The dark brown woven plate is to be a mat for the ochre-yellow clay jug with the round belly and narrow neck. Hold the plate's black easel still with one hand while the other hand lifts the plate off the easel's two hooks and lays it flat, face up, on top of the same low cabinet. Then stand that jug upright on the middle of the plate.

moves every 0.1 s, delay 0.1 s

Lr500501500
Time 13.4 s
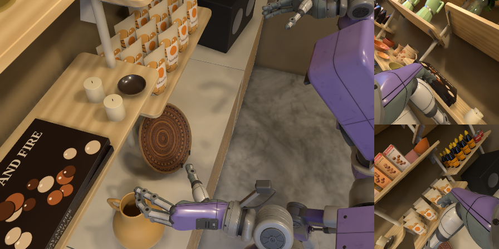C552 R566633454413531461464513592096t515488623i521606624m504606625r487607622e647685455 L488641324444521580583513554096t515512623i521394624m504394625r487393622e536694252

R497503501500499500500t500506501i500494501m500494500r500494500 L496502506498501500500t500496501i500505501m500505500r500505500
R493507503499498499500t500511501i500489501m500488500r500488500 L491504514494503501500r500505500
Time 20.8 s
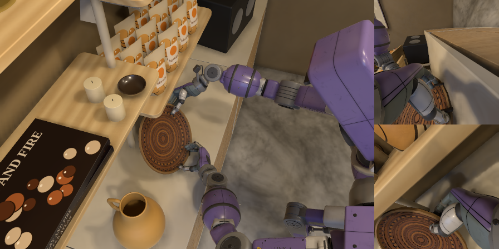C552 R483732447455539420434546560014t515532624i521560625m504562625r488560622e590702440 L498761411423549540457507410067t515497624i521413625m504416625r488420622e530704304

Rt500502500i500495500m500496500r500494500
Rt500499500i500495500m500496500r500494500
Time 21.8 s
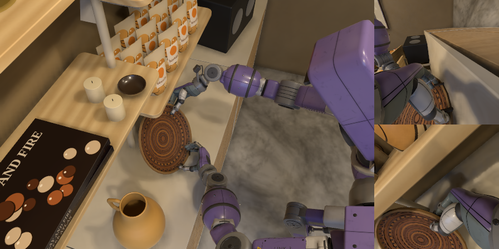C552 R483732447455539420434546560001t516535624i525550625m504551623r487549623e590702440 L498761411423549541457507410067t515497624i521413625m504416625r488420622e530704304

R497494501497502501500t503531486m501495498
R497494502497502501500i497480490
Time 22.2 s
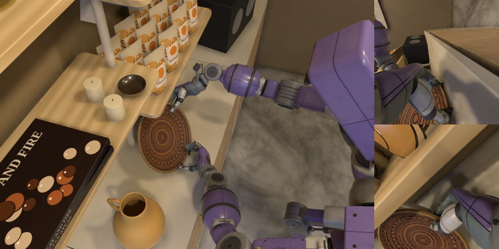C552 R482730447452535420435547559000t515535624i521550625m505551623r486549622e590702440 L498761411423549541457507410067t515497624i521413625m504416625r488420622e530704304

R503498508497502502500
R507500513497501503500
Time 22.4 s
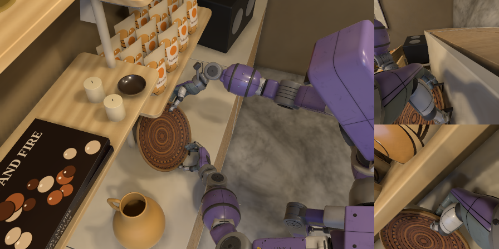C552 R482729448451533419435547559000t515535624i520550625m505551623r486549622e590702440 L498761411423549541457507410067t515497624i521413625m504416625r488420622e530704304

R510501518497500503500 L500500500
R513500522498501502500
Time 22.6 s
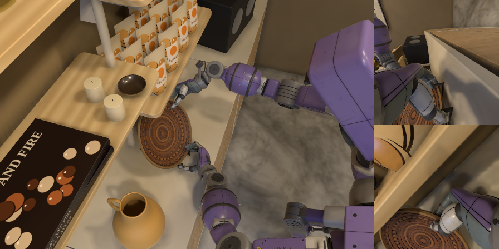C552 R484729452450530419434547559000t515535624i520550625m505551623r486548622e591702440 L498761411423549541457507410067t515497624i521413625m504416625r488420622e530704304

R516498524499502501500
R518498527499503501500
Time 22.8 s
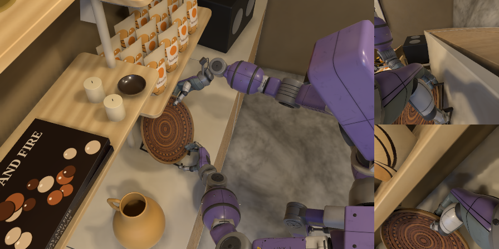C552 R487729457449529419434546559000t515535624i520550625m505551623r487548621e592702441 L498761411423549541457507410067t515497624i521413625m504416625r488420622e530704304

R520498530499504500500t504532485m500496499
R521498531499504499500
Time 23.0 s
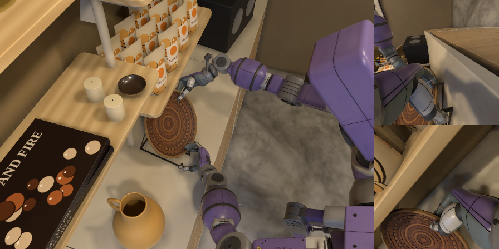C552 R491729463446528420435546560000t515535624i520550625m505551623r487548621e594701443 L498761411423549541457507410067t515497624i521413625m504416625r488420622e530704304

R522498530499504499500
R520499527498505499500
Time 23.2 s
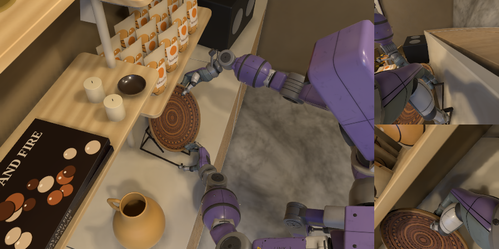C552 R496728470444528422437547562000t515535624i520550625m505551624r487548621e596700445 L498761411423549541457507410067t515497624i521413625m504416625r488420622e530704304

R516501521498504498500
R509501512
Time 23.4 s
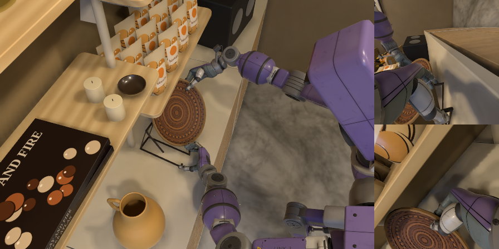C552 R500728476442528424440548564000t515535624i520551626m505551624r487547621e599699447 L498761411423549541457507410067t515497624i521413625m504416625r488420622e530704304

hold
R500500500
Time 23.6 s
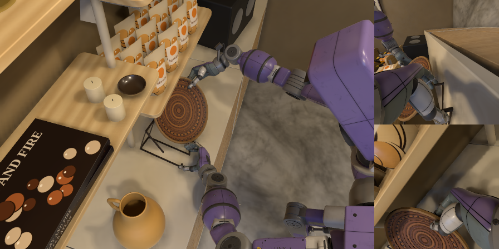C552 R501728477441528424441549564000t515535624i520551626m505551624r487547621e599698447 L498761411423549540457507410067t515497624i521413625m504416625r488420622e530704304

hold
R501499501 Lt501496500i499503500
R509496506498501499500 Lt500499500i500501500
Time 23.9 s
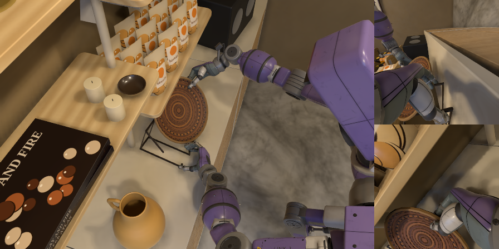C552 R501728478441528424441549564000t515535624i520551626m505551624r487547621e599698447 L498761411423549540457507410067t515497624i521413625m504416625r488420622e530704304

R518493512496501497500 Lt500501500i500499500m500499500r500499500
R526494517495501495500e510494507 Lt500501500i500499500m500498500r500498500
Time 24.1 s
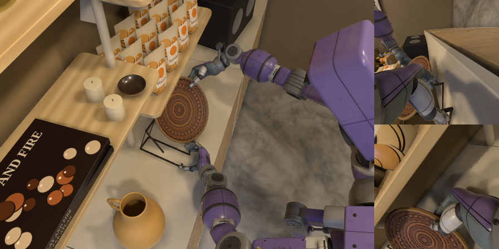C552 R502728479441528424442550564000t515535624i520551626m505551624r487547621e600697448 L498761411423549541457507410068t515497624i521412625m504416625r488420622e530704304

R531497521494503492500i498479490m500497499e511492508 Lt500502500i500498500m500497500r500497500
R531503520493505489500 Lt500503500i500497500m500497500r500497500
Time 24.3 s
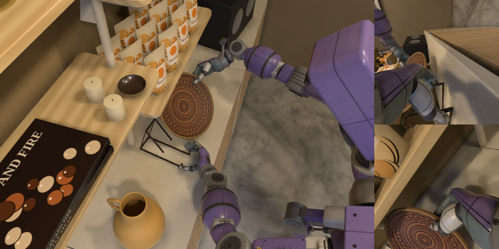C552 R508726482441528424444554563000t515535624i520551626m505551624r487547621e603696450 L498761411423549541457507410070t515498624i521411625m504415625r488419622e530704304

R529506520493507487500 L501499500t500506500i500494500m500493500r500493500
R523509515492507487500 L503497499t500510500i500490500m500487500r500485500
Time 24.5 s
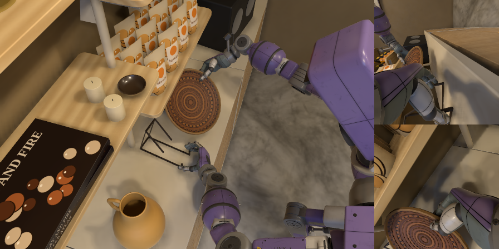C552 R515727487441529425452562562000t516535624i522550626m505551624r487547621e605694452 L498761411423549540457507410073t515499624i521410625m504413625r488417622e530704304

R519509512492508488500 L506494496i500490500m500487500r500482500e493492497
R515512509492509487500 L511490493t500504500m500491500
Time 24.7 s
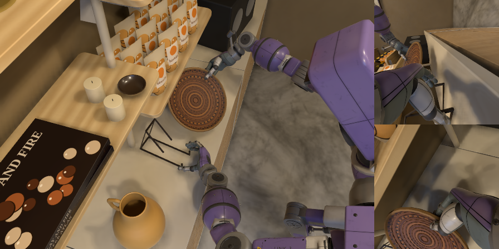C552 R520729491440531426461570561000t516535624i522550626m504551624r487547621e607692453 L499760411423549541457507410084t515505624i521404625m504407625r488410622e530704304

R510514505492509488500 L515488488500501498500
R506515501492509489500 L516489478501503494500
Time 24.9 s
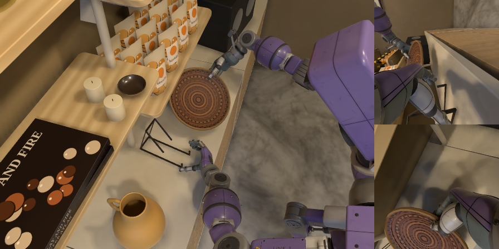C552 R524732493438533429473576559000t516535624i522550626m504551624r487547621e608691454 L501758410423549541457507410096t515509624i521398625m504399625r488398622e528701302

R504516498492509489500 L516490467502504489500
R502517495491509489500 L517491459502505485500
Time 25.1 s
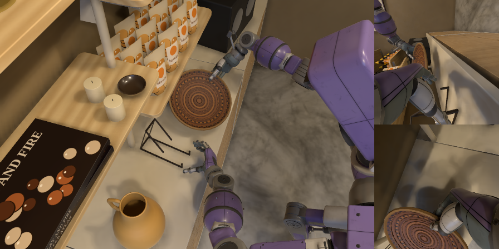C552 R525735494436534431484582555000t516535624i522550626m504551624r487547621e607691454 L505756406425551542456509411096t515509624i521398625m504398625r488397622e526699297

R500518492490509489500 L518492456502506484500
R499519489490509490500 L519492454502506484500
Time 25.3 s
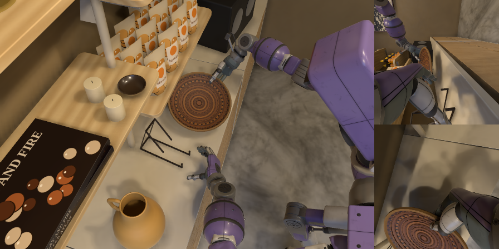C552 R525739493434535434494586551000t516535624i522550626m504551624r487547621e606691453 L509754397433558546454516413096t515509624i521398625m504398625r488397622e525697287

R498518487490509490500i497478489m500498499r502495498 L520492454502505484500
R497517486490508491500 L520492456502505484500
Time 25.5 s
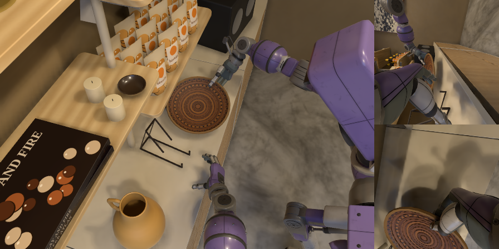C552 R525743491432535436505590544000t516535624i522550626m504551624r487547621e605692453 L514752387442565549453523415096t515509624i521398625m504398625r488397622e526694275

R496517484492506492500 L520492456501504484500
R496519484495505492500 L520492459501504486500
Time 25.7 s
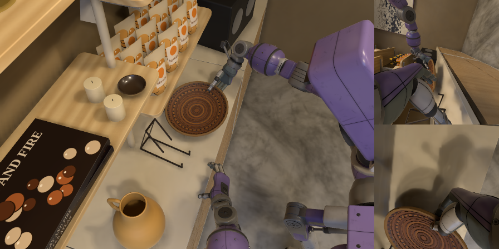C552 R524747488431536438514592537001t516535624i521551626m504551624r488547621e603693452 L519751377452571552453530417096t515509624i521398625m504398625r488397622e528692265

R497520486498504492500 L519492462501504487500
R498517491502502493500 L516494469500503489500
